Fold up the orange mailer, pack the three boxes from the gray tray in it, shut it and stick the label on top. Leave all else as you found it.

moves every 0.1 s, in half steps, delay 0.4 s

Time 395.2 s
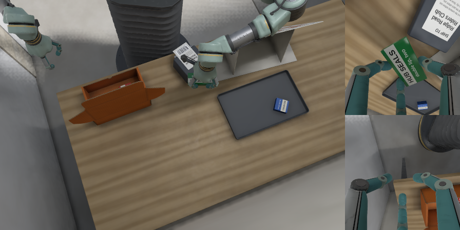C575 R383751375499600501596501471050t500467646i529516646m471517647e342705430 L531753355501600499506501600053t500543647i523481644m476480645e592669381

L330496503500558502500
L330498479500556502500
L332500465500556502500
L332500457500556502500
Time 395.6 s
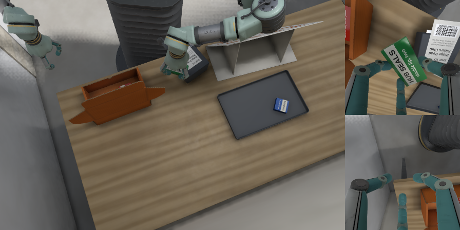C575 R383751375499600501596501471050t500467646i529516646m471517647e342705430 L501751364501600500541500591053t500543647i524481644m476481645e569666368

L332500453500556502500
L332500453500554502500i499510499m503513497
L334500453500554502500
L336500453500554502500
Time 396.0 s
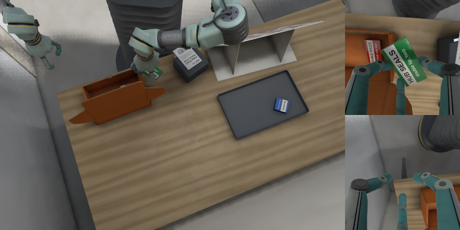C575 R383751375499600501596501471050t500467646i529516646m471517647e342705430 L476752359501600500565499576053t500543647i523481644m476481645e542669361

L342500455498552502500
L382498467498540502500
L434498481
hold
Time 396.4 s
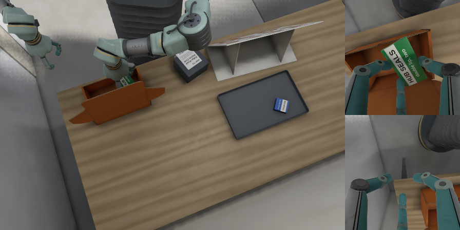C575 R383751375499600501596501471050t500467646i529516646m471517647e342705430 L449752351501600501585499553053t500543647i524482645m476481645e516676361

Li500510498m502513497
hold
hold
L510518472
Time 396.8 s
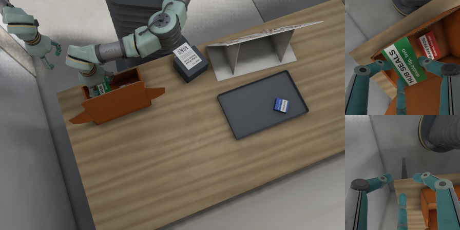C575 R383751375499600501596501471050t500467646i529516646m471517647e342705430 L433752346500600501593499538053t500543647i524482645m476481645e501682366

L518542448
L520574448
L514598468
L508614488i501510499m501514497
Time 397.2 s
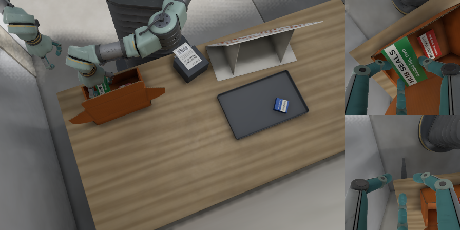C575 R383751375499600501596501471050t500467646i529516646m471517647e342705430 L434753345500600500593500537054t500544647i524482644m475481645e501682366

L504614500
L504592504
L504562504
L504540502
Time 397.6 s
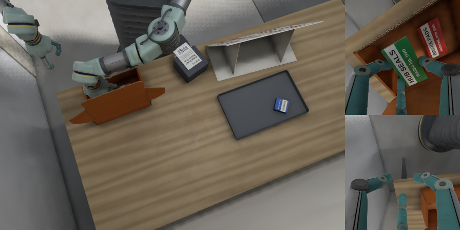C575 R383751375499600501596501471050t500467646i529516646m471517647e342705430 L436770338500600501593500538054t500544647i524482644m475482645e499694367

L502528502
L502518502
Li502510499m501513498
hold
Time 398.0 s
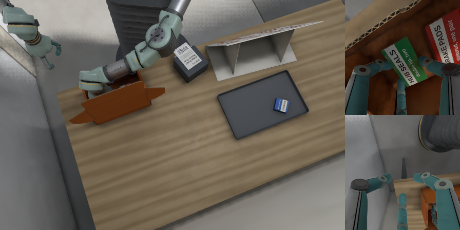C575 R383751375499600501596501471050t500467646i529516646m471517647e342705430 L436781338500600500593500538054t500544647i524482644m475482644e497703369

hold
hold
hold
L504496502
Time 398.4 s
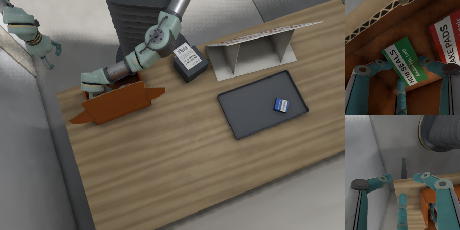C575 R383751375499600501596501471050t500467646i529516646m471517647e342705430 L436783338500600500593500538054t500544647i524482644m475482645e497705370

L506496502
Li503511499
L506496502
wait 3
Lt500491498i500504499m501504499
Lt500499500i499500500m500500501
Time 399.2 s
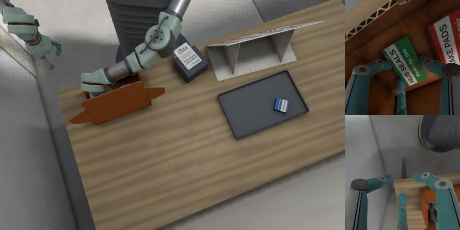C575 R383751375499600501596501471050t500467646i529516646m471517647e342705430 L436783338500600500593500538054t500544647i525483645m475482645e497705369

Lt500501500i501499500m499499500
Lt500502500i503499500m497499500
Lt500503500i505499500m496499500
Lt500507500i513495501m487495501
Lt500516500i522490502m479491502
Lt500512500m481492501
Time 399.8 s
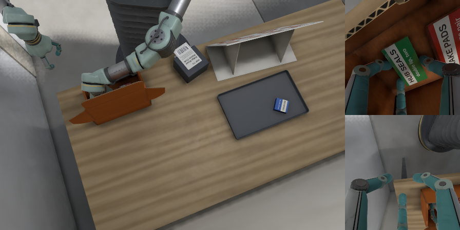C575 R383751375499600501596501471050t500467646i529516646m471517647e342705430 L436783338500600500593500538057t500547647i524481645m475480645e497705369

Lt500504499m487495500
Lt500497500i506498500
hold
hold
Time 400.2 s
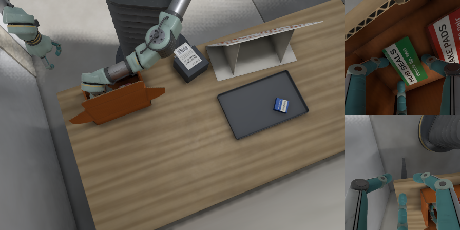C575 R383751375499600501596501471050t500467646i529516646m471517647e342705430 L436783338500600500593500538087t500558647i541475647m460474647e497705369

L504466502
L504408502
L518360512e538402470
L544342530
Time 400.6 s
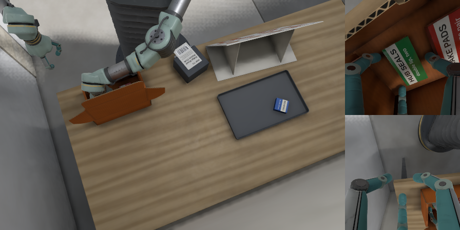C575 R383751375499600501596501471050t500467646i529516646m471517647e342705430 L436783338500600500593500538098t500558647i549471647m451471646e497705369

L580364551
L611404571
L635440585
L653464591
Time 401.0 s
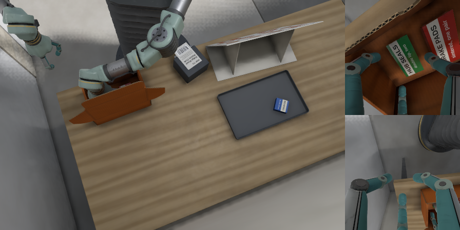C575 R383751375499600501596501471050t500467646i529516646m471517647e342705430 L437769339500600500593500538098t500558647i550471647m451471646e503692365

L663476589502496498500
L673484581502488498500
L679490570504480500500
L686494556504474500500
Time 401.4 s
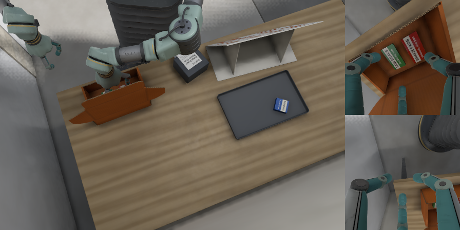C575 R383751375499600501596501471050t500467646i529516646m471517647e342705430 L457753351499600499593501537098t500558647i550471647m451471646e526678360

L688498540504472500500e678500546
L688502516502472498500
L686508490502472498500
L680510462502472498500
